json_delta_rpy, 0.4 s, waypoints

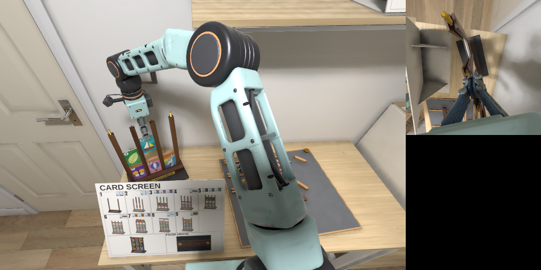R 532 320 290, 0 -1 -100, 93 38 -1, 1. Base. Camera 0 130 830, 69 -4 -72, -5 -100 0

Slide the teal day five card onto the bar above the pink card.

{"arm": {"position": {"x": -0.5, "y": 0.3, "z": -43.3}, "rotation": {"roll": 0.1, "pitch": -0.1, "yaw": 0.0}, "grip": 0.00}, "base": {"forward": 0.0, "left": 0.2, "turn_left": 0.0}}
